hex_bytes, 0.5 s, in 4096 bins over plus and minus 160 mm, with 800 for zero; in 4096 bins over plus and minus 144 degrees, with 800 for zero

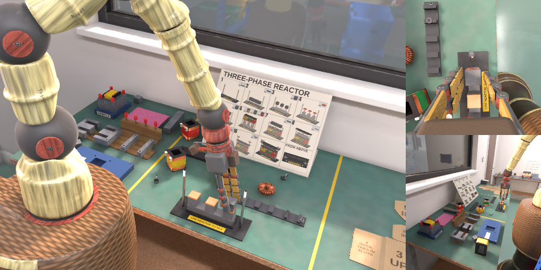R 120 779 828, 24 97 -11, -42 0 -91, 42. Base. Camera 878, 3 56 83, 100 -6 0

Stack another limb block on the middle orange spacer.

65D6C24A38157EF7A2ADF800800800
